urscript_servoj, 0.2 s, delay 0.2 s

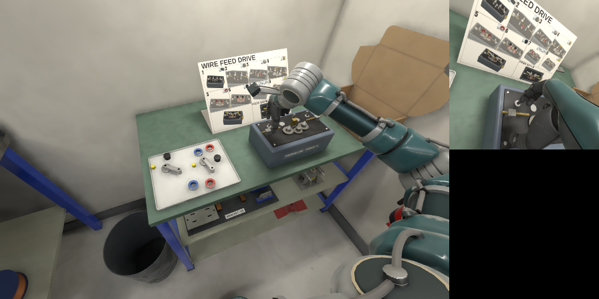R joints 45 70 -35 111 50 -84 54, 535 -360 1031, 0 0 -100, 91 -40 0, 56, tips 15 11 124, 24 82 126, 7 83 125, -10 41 64, -22 40 58. Torso joints 721. Camera 127 -34 1441, 63 -24 -74, -36 -93 0
servoj([0.7922, 1.2207, -0.6168, 1.9454, 0.8783, -1.4745, 0.9465])
rq_move(105)
set_thumb([0.015, 0.011, 0.124])
set_index([0.024, 0.082, 0.126])
set_middle([0.007, 0.083, 0.125])
set_ring([-0.010, 0.041, 0.064])
set_little([-0.022, 0.040, 0.058])
set_torso([0.721])

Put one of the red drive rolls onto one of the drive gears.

servoj([0.8619, 0.9538, -0.7630, 2.0926, 0.6401, -1.8747, 1.3776])
rq_move(102)
set_index([0.024, 0.083, 0.126])
set_ring([-0.010, 0.040, 0.066])
set_little([-0.022, 0.040, 0.059])
